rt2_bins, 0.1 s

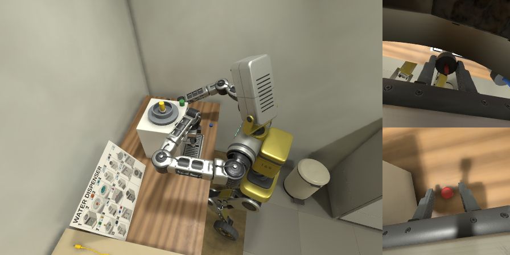R 660 -130 47, 49 18 -85, 34 -94 0, 47. L 346 42 184, -1 0 -100, 38 -92 0, 38. Base. Camera 7 610 1066, 34 -55 -76, -86 -51 -1

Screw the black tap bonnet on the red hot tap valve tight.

0 128 128 128 128 128 128 146 128 128 128 128 128 89 188 128 128 128
